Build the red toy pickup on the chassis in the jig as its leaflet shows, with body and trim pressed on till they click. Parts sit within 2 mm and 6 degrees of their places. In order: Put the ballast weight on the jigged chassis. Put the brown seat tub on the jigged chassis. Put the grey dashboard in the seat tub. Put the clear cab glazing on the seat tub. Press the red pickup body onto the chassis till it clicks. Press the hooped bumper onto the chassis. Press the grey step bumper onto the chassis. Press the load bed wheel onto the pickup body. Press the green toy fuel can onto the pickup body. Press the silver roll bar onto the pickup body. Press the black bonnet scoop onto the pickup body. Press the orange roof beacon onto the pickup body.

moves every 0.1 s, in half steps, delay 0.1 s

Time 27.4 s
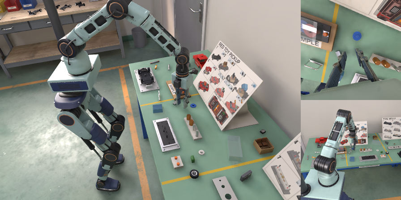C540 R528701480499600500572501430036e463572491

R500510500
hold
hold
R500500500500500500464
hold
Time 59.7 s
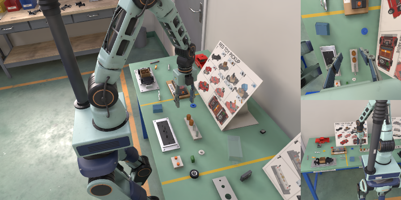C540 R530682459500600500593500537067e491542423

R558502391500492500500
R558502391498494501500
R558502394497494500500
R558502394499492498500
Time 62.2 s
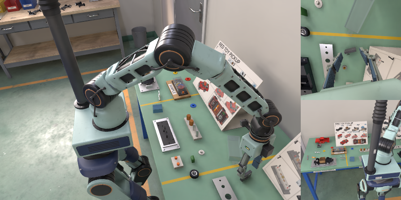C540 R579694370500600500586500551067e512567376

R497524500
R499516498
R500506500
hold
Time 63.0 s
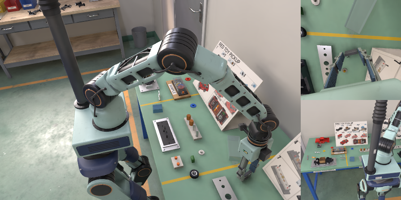C540 R579698371500600500586500551049e514570375

R500500500500500500490
R500500500500500500490
R500500500500500500490
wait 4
R500488500
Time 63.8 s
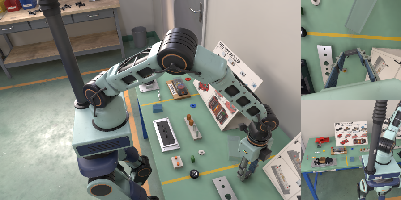C540 R579699371500600500586500551048e514570375

R500474500
R500452503
R495434509
R481426536
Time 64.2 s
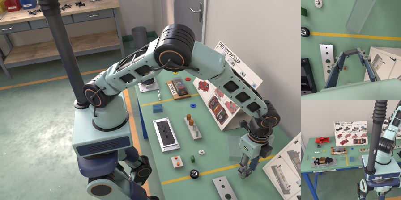C540 R579693371500600500586500551048e511566376

R465432568501502502500
R454450589
R447470600501502502500
R445486607501504502500
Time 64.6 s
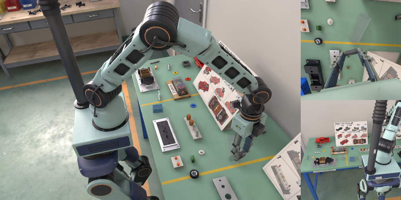C540 R570678386501600500587500550048e500551386

R444494608501504502500
R445498607501504502500
R444498605501506502500
R444498605501506502500
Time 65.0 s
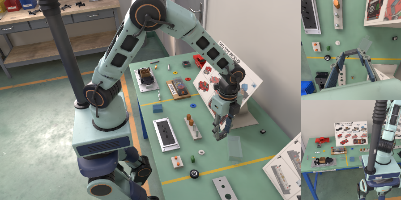C540 R559676407500600500588500548048e496546395

R445498607500506500500
R445498607500506500500
R445498607501506502500
R445498604503506500500
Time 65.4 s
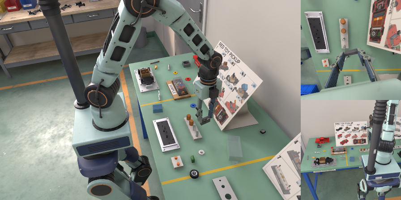C540 R544676434500600499590500543048e490541409

R447498606503506500500
R445498607501508502500
R444498608501508502500
R445498607501506502500
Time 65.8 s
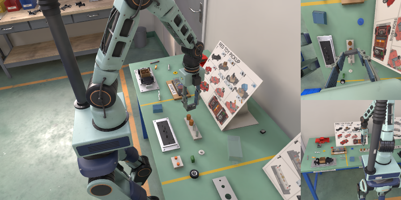C540 R533675454500600499592500538048e488540417

R445498607502506499500
R447498606502506499500
R445498607501506502500
R445498607501506502500
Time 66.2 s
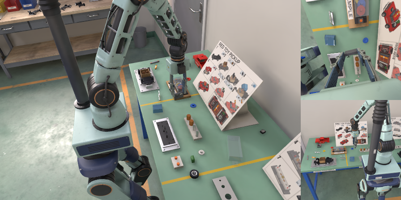C540 R520675477501600499594500534048e486540428

R445498607503506500500
R444498605503506500500
R445498607500508500500
R447500606500506500500
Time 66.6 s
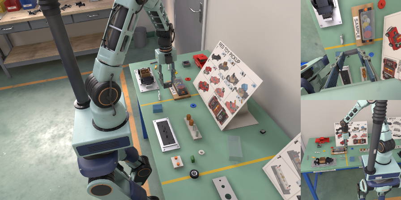C540 R507674501500600500596500529048e486544441

R445500607503506500500
R445498607503506500500
R445498607502504499500
R444498608502504499500
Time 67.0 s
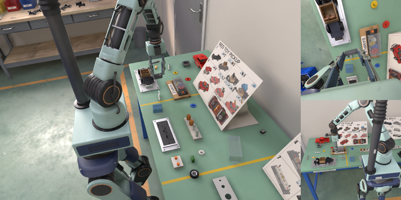C540 R494674524500600499597501524048e484551456

R444498608
R447500606503502500500
R450506600
R456520582
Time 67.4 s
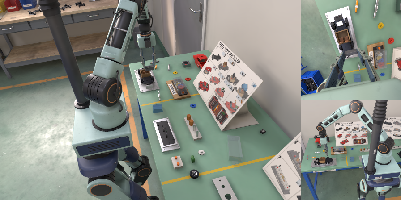C540 R481674547500600499598500521048e479561471

R468534559
R484534531
R495526509
R500512500
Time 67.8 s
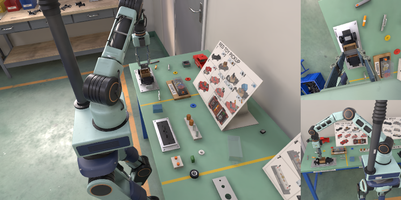C540 R474680561500600499598501521048e475572482

R502504499
hold
hold
hold
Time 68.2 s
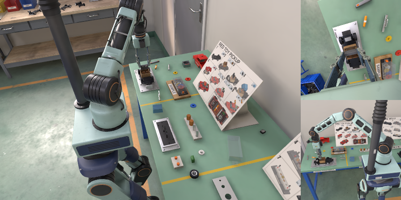C540 R474681561500600500598500521048e476572482

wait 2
R498502501
R497504505
R498506507
R497506505
R497508503
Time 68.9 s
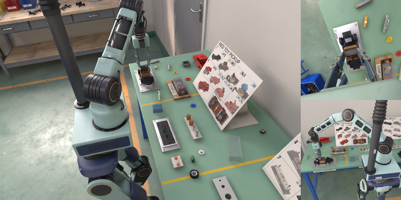C540 R474682562500600500598500521048e475574483

R498510501
R500510500
R500510500
R500512500
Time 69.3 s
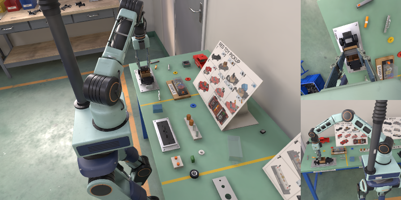C540 R473684562500600500598500521048e475575484

R500512500
R500510500
R500510500
R500510500
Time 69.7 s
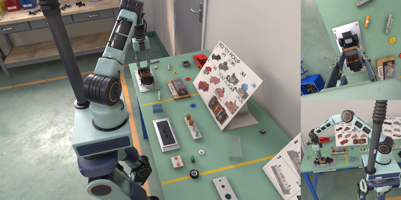C540 R473687562500600500598500521048e475576484

R500510500
R500512500
R500512500
R500508500
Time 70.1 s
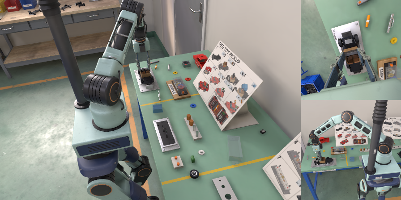C540 R473689562500600500598500521048e476577485

hold
hold
R500504500499500498512
hold
hold
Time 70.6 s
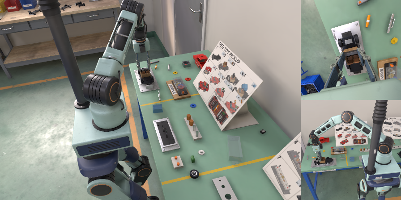C540 R473689562500600500598500521049e475577485

R499502498
hold
hold
hold
